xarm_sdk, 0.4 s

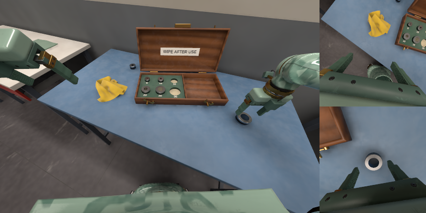R 413 -399 64, -1 0 -100, -7 -100 0, 82. L 408 280 262, 34 0 -94, 0 -100 0, 110. Base. Camera 170 -3 444, 60 -2 -80, -4 -100 0
right.set_servo_cartesian([412.8, -398.9, 63.9, 179.9, 0.4, -3.9])
right.set_gripper_position(636)
left.set_servo_cartesian([408.3, 280.1, 262.2, 179.7, -19.8, 0.0])
left.set_gripper_position(850)
base.move(0.0, 0.0, 0.0)

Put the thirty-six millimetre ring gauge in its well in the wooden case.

right.set_servo_cartesian([412.5, -398.9, 60.0, 179.9, 0.4, -3.9])
left.set_servo_cartesian([408.4, 280.3, 262.1, 179.7, -19.8, 0.0])
